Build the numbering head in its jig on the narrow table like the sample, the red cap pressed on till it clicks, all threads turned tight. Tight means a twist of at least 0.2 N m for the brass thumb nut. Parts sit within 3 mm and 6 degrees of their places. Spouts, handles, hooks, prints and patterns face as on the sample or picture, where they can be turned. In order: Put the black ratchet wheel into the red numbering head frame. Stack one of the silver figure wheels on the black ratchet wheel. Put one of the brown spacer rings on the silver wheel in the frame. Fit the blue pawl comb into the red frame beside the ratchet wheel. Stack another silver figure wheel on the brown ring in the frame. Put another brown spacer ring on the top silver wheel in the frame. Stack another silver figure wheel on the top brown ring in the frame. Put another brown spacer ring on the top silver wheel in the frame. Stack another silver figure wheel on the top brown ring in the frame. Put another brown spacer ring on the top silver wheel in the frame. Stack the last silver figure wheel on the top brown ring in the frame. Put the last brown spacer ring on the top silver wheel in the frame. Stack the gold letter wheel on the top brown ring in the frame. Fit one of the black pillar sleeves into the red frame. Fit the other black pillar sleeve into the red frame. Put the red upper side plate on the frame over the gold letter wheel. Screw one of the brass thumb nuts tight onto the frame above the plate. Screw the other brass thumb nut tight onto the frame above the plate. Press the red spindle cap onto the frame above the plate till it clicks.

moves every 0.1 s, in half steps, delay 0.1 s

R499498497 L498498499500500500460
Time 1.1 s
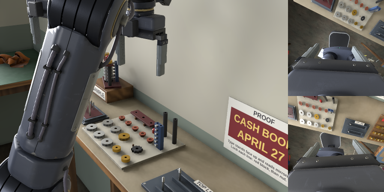C524 R496570447500600500579500438110e480520371 L436565478500600500579500438110e362517455

R497498490 L503504497501502498460
R499500476 L512514496502506496460
R499500450 L531532493502512494500
R499498424 L549550492506518492500
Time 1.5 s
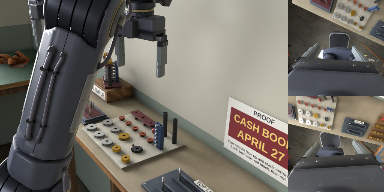C524 R496570442500600500579500438110e478519366 L439569477502600501576499435098e363517456

R498498404 L563566489507522488460
R498498393 L572576488508528486460
R498498389 L576578488508530486500
R498498389 L576578488508528486500
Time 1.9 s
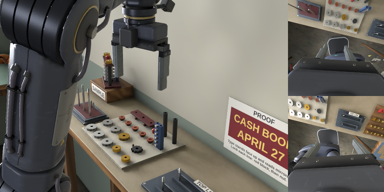C524 R497570420500600500579500438110e469520347 L454584475511599505562497422044e371518458

R497498391 L576578488507528483500
R499498392 L576578488507528483500
R497498402 L574578487509528484500
R497498417 L574578487509530484500
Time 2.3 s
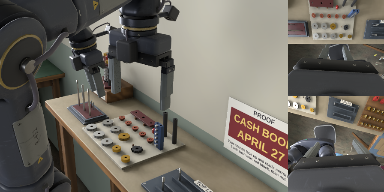C524 R497570398500600501579501438110e457524332 L471601473523597507544496410044e383520461

R498500441 L572580488507530483500
R498500467 L568582491506528485500
R498498484 L565584490508528486500
L562586491509528484500
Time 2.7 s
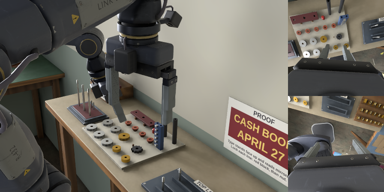C524 R497570389500600500579500438110e452527327 L486619471534594506524497403044e398525465

L553580492506526485500
L539564494505520489500
L526542495503512493500
L510526497
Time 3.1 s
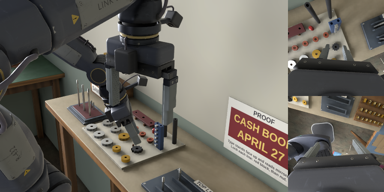C524 R497570389500600500579500438110e452527327 L495633469541591503509500400044e409532468

L500512500
hold
hold
hold
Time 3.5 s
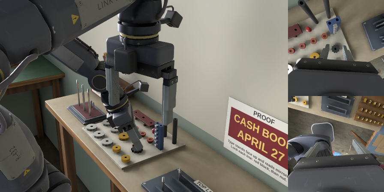C524 R497570389500600500579500438110e452527327 L496635469542591503508500400044e410533468

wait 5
R494498498 L496496498
hold
hold
R496498500
hold
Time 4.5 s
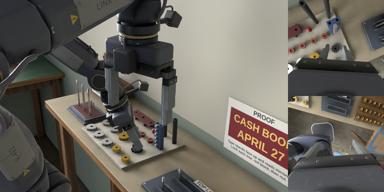C524 R496570389500600500579500438110e452527327 L495635469542591503508500400044e410533468

hold
L496506500
L496518500501502498500
L496522500
